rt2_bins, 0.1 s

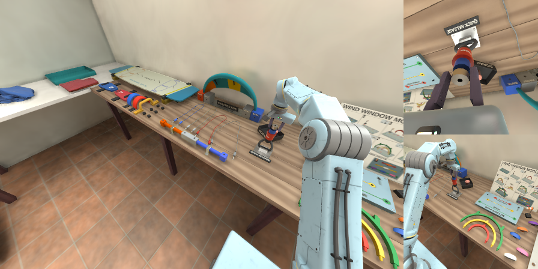R 645 271 1016, 0 0 -100, 9 100 0, 38. Base. Camera 5 234 1459, 58 44 -69, 60 -80 0

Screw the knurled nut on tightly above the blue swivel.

0 125 127 128 128 128 170 121 128 128 128
